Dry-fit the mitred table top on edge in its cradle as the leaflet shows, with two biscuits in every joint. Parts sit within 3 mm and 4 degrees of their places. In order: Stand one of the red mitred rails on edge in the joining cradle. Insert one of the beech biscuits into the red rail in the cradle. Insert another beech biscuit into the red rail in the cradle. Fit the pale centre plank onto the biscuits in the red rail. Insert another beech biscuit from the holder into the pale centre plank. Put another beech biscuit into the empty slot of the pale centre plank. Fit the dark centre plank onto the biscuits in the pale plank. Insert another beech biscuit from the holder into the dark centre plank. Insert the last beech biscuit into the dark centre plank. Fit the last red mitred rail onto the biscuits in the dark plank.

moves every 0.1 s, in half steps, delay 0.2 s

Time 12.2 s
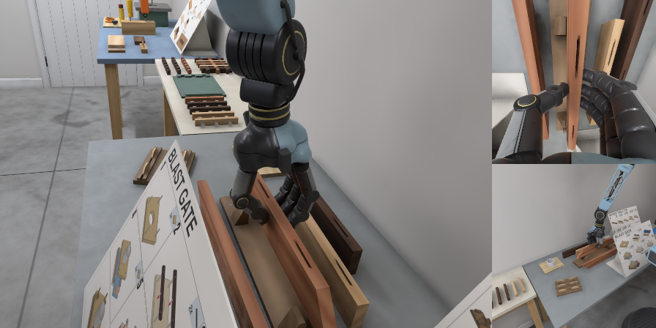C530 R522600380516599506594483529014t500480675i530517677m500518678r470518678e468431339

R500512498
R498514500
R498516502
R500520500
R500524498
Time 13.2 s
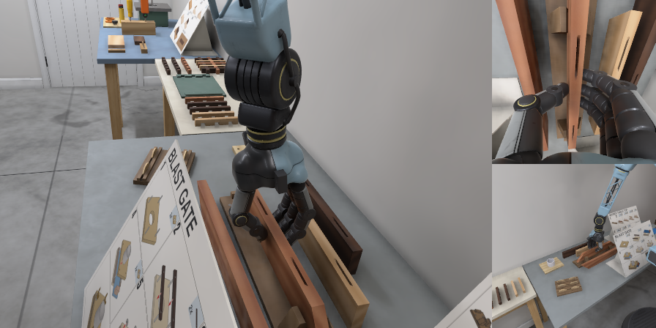C530 R522609380516599504594483529014t500480675i530517677m500518678r470518678e471437346

hold
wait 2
Rt500513494i500494498m500493497r500492497
Rt500499500i500499500m500499500r500499500
Ri500501500m500501500r500501500
hold
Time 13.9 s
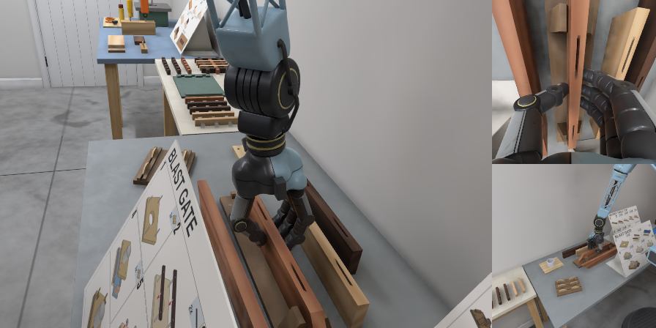C530 R522612380516599504594483529016t500479675i530518677m500518678r470518678e472439347

R500500498t500500499i500501500m500501500r500501500
Rt500499500i500501500m500501500r500501500
Rt500497500i500503500m500503500r500503500
Rt500497500
R500496500
R500486500i500502500m500502500r500502500
R500474500t500499501
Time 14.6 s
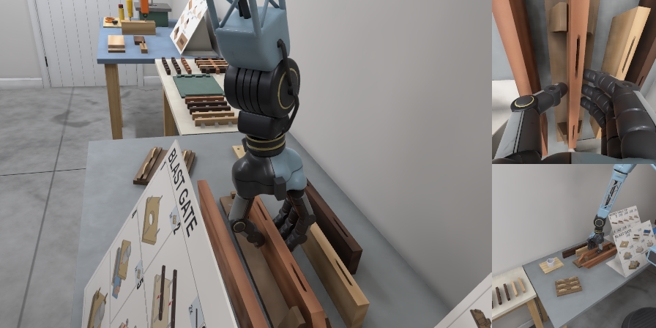C530 R522612380516599504594483529023t500476675i530522678m500522678r470523678e472439348

R500460500t500499501
R498450502
R493442507t500499500i500501500
R485444518500502502500
R468458542500506502500
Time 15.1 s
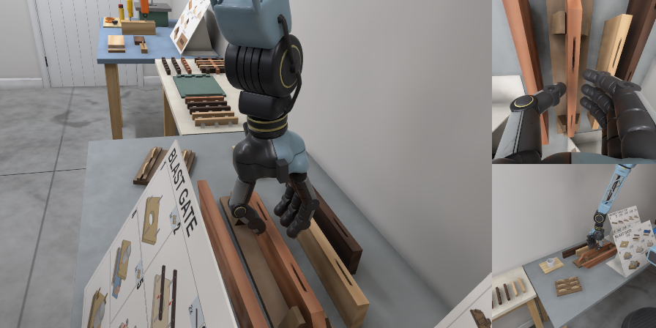C530 R522603380516599504594483528026t500474676i530523678m500524678r470524678e469434344

R451478564499510504500
R437494580499512504500
R432500586499514504500
R432502588499514504500e462508553
R431500590499512504500e465510550
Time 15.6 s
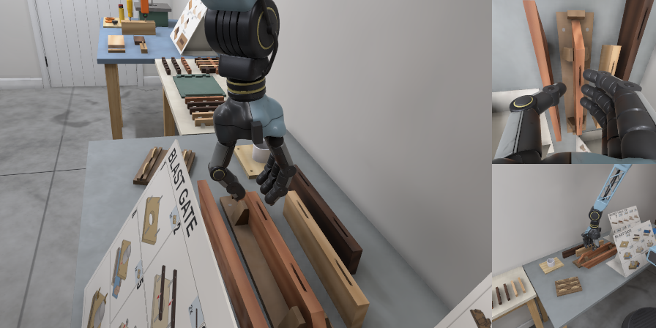C530 R511596394514599503597486521027t500474676i530524678m500524678r470524678e459429347

R432500588499512504500e465512548
R432500588501514504500
R430502587501514504500
R432502588501512504500
R432502588499512504500
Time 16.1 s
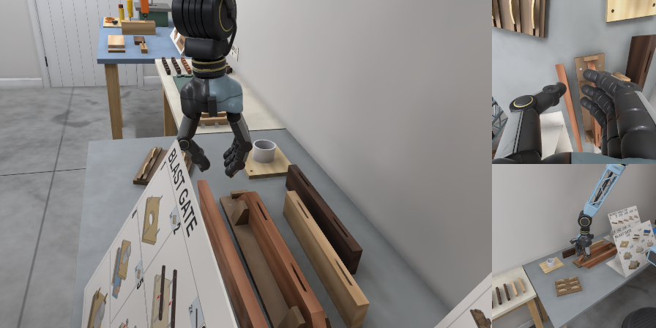C530 R493596417511599501599489509027t500474676i530524678m500524678r470524678e449432360

R432504586499512504500
R437516576499512504500
R447528565501510504500
R463542547502508502500
R475550533
